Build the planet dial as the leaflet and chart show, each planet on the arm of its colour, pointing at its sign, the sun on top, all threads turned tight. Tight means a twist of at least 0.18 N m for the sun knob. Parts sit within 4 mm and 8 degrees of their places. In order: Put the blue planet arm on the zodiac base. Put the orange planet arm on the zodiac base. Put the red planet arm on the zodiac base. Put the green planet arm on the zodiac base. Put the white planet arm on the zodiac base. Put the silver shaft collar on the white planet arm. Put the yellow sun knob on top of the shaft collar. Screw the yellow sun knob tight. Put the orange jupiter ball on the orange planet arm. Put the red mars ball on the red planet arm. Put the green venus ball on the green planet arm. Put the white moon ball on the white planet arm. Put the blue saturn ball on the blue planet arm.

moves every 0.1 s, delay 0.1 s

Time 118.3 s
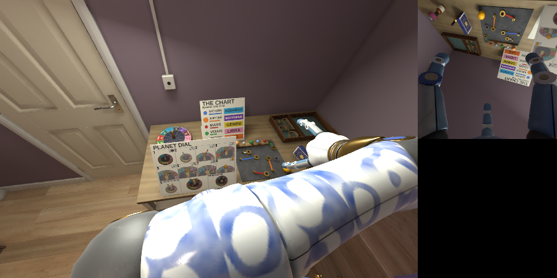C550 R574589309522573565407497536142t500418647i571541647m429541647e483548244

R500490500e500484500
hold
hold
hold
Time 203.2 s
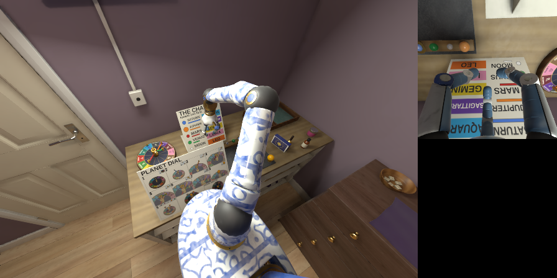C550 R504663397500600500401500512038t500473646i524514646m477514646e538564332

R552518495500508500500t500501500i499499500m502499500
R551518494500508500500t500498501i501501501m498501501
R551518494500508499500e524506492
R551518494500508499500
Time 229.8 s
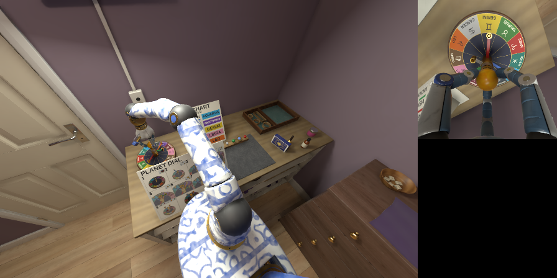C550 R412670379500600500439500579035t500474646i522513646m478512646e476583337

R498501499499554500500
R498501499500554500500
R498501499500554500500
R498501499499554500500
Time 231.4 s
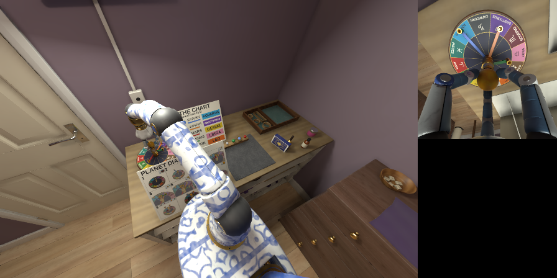C550 R412670379500600501590500456035t500475645i522514646m478513646e466578326

hold
R499502498t500513495i482490492m516490492
R499503498t500501500i499500500m501500500
Rt500499500i501500500m499500500
R499503498499498500500t500498500i501500500m499500500
R500503498499487500500t500498500i501500500m498500500
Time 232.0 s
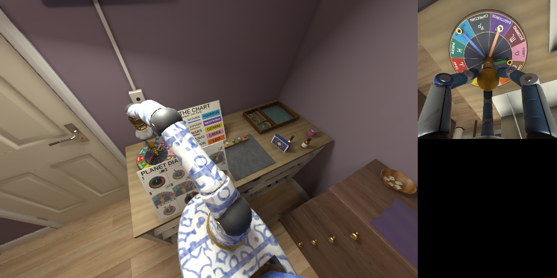C550 R412671379500600500590500457040t500473646i526515647m477514646e466579326

R500501499500474500500t500498500i500501500m498501500
R500500500500460501500t500496500i503502499m496503500
R500499500500451501500t500496500i504501499m496502500
R501499500501447500500t500496500e510502511
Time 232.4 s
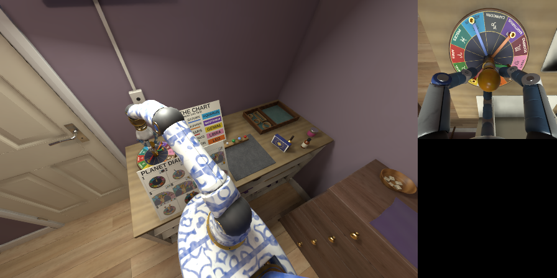C550 R412671379500600500600500499046t500470646i527517647m474516646e467579328

R501499500501447500500i501500500
R500500501500447501500t500499501m499500501
R500500501500446501500
R500500500500446501500m499500500
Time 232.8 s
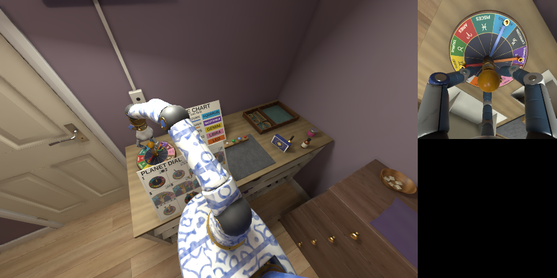C550 R412671379500600500572500570051t500467646i529517646m472516646e471580332

R500500500500447500500
R500500500500447500500
R500499500500446500500
R501499500500446501500
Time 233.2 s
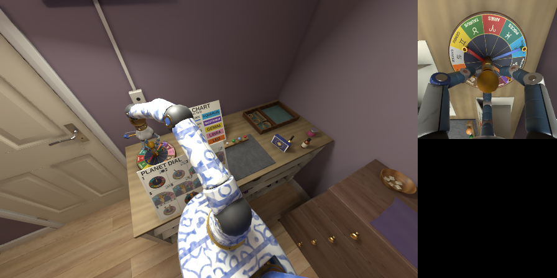C550 R412671379500600500501500600051t500467647i529517646m471516646e474582334

R501500500500447501500e509505509
R500500500500447500500
R500500500500446500500
R500500500500446501500
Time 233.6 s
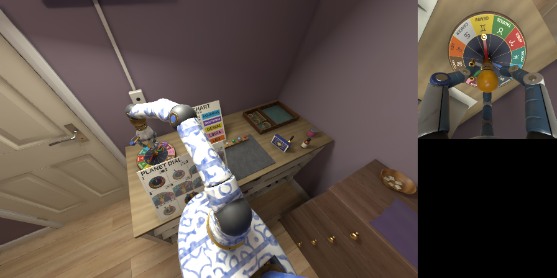C550 R412671379500600500423501564051t500467647i529517646m471516646e477584338

R500500500501447501500
R500499500501447500500e507507507
R500499500500447500500
R501500500500447500500
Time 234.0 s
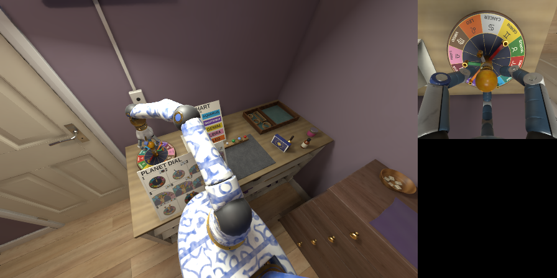C550 R412671379500600500400500501051t500467647i529517646m471516646e479586340

R500500500500446501500
R500500500500446501500
R501500501501447500500
R500499500501447500500e505508505
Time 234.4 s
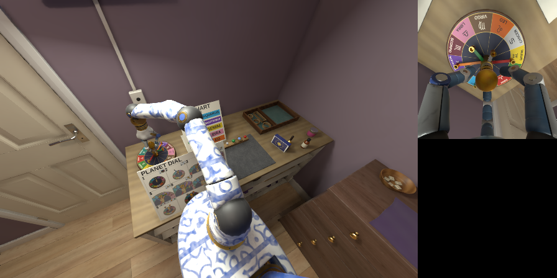C550 R412671379500600499429500430051t500467647i529517646m471516646e482589343

R500500499500446500500
R500500500500446500500
R500500500501448501500t500504499i498499500m502499500
R500500499500455501500t500506499i496498500m504498500
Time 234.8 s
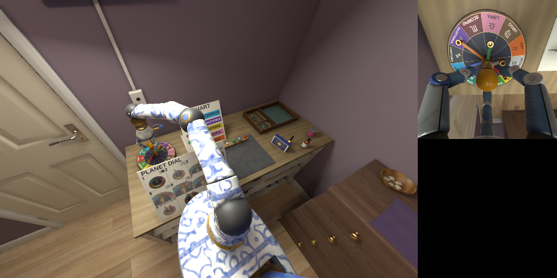C550 R412671379501600500499500400051t500467647i529517646m471516646e483592344

R501500500500465500500t500505500
R500499500500481500500t500504500i497498500m504498500
Rt500499500i497498500m504498500
R500500500500499500500i497498501
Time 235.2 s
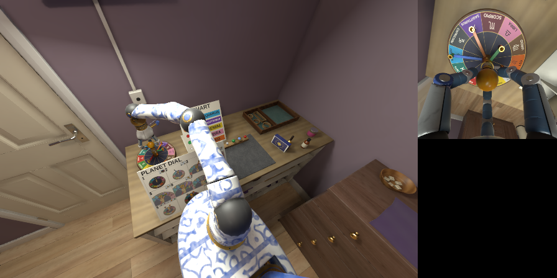C550 R412671379500600500540499408042t500472647i525515646m475514646e484593345

R500500500500502500500i497498501m504498501
R500500500500513500500t500503499i498499499m502499499e501502501
R500500500500527500500t500508498i492495496m508495497
R500500500500540500500t500513496i486492493m513492493
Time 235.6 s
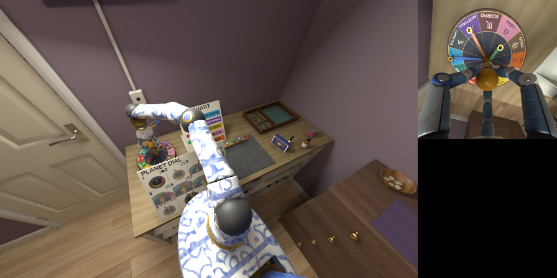C550 R412671379500600500529500404039t500471646i524513647m478514647e484594346

R500500500500549500500t500513495i484491492m516490492
R500499500500553500500i484492493
R500499500499553499500m515490493e496494495
R500499499499553499500
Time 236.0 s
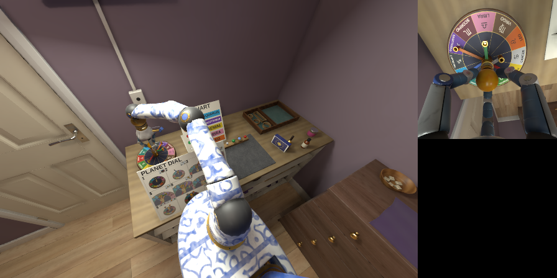C550 R412671379500600500459500409036t500473646i523513646m479513646e483591344

R500499499500554499500
R500499499500554500500e497494496
R500499499499554500500
R501499499499554500500
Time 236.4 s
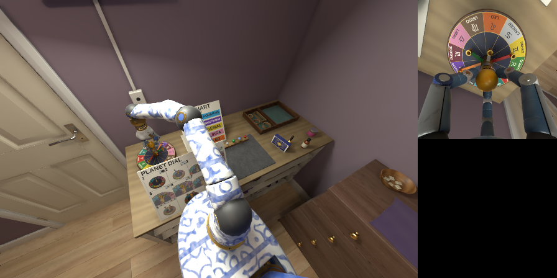C550 R412672379500600500403500474036t500473646i522513646m478513646e480588341

R500499499500553500500
R500499498499553500500
R500499498499554500500
R500499498499554499500i486492494m515492493e495496495
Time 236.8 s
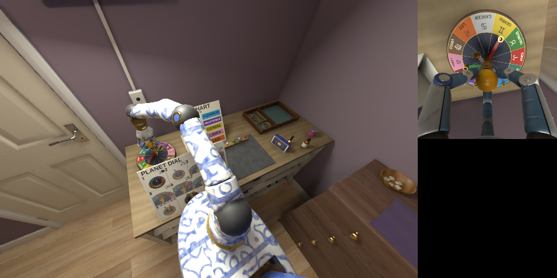C550 R412672379500600500409500541036t500473646i522513646m478513646e479585339

R500499498499553499500
R500499498499553500500
R499499498500554500500i486491494m516490493
R499499498500554500500
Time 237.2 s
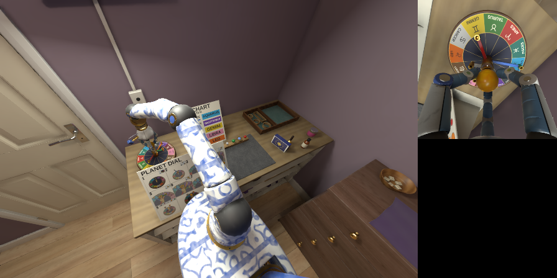C550 R412672379500600500474500597036t500474646i522514646m478514646e475583336

R499499498499553500500
R499499498499553500500e494497494
R499499498500554500500
R498499498500554500500
